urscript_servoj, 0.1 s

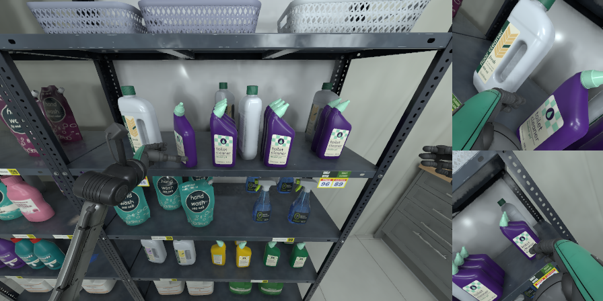R joints -8 32 66 133 89 -80 62, 332 -393 147, 56 79 -24, 82 -57 0, 96, tips 15 -17 120, 22 111 122, 4 111 123, -13 112 119, -28 109 99. L joints 12 17 -4 136 8 -67 94, 513 174 75, 71 -65 -26, -68 -74 0, 96, tips 15 17 120, 21 -110 122, 4 -111 122, -12 -112 119, -28 -109 99. Torso joints 430. Base. Camera 93 1 299, 89 1 -46, 1 -100 0
servoj([-0.1460, 0.5514, 1.1515, 2.3300, 1.5536, -1.3950, 1.0841]) # right
rq_move(0) # right
set_thumb([0.015, -0.017, 0.120]) # right
set_index([0.022, 0.111, 0.122]) # right
set_middle([0.004, 0.111, 0.123]) # right
set_ring([-0.013, 0.112, 0.119]) # right
set_little([-0.028, 0.109, 0.099]) # right
servoj([0.2049, 0.2924, -0.0644, 2.3658, 0.1427, -1.1751, 1.6341]) # left
rq_move(0) # left
set_thumb([0.015, 0.017, 0.120]) # left
set_index([0.021, -0.110, 0.122]) # left
set_middle([0.004, -0.111, 0.122]) # left
set_ring([-0.012, -0.112, 0.119]) # left
set_little([-0.028, -0.109, 0.099]) # left
set_torso([0.430])
set_base([0.000, 0.000, 0.0000])

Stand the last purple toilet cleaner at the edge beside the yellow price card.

servoj([-0.1458, 0.5516, 1.1511, 2.3287, 1.5533, -1.3947, 1.0834]) # right
set_thumb([0.015, -0.018, 0.121]) # right
set_index([0.022, 0.112, 0.121]) # right
set_middle([0.004, 0.112, 0.123]) # right
set_little([-0.028, 0.110, 0.099]) # right
servoj([0.2223, 0.2674, -0.0943, 2.3510, 0.0720, -1.1871, 1.6562]) # left
set_thumb([0.015, 0.018, 0.121]) # left
set_index([0.021, -0.113, 0.121]) # left
set_middle([0.004, -0.112, 0.122]) # left
